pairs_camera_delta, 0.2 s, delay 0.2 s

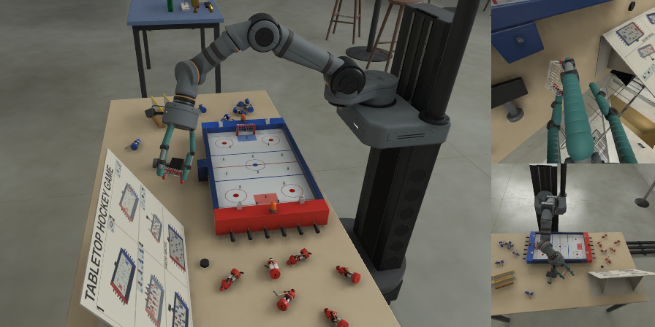R -223 27 1168, -21 98 -2, 68 13 -72, 77. Base. Camera 739, 1 -83 -55

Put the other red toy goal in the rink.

position x=+8 y=-10 z=-9 rotation rx=+1.8 ry=-7.2 rz=-3.0 grip=-6 | base forward=+0 left=+0 turn_left=+0.0
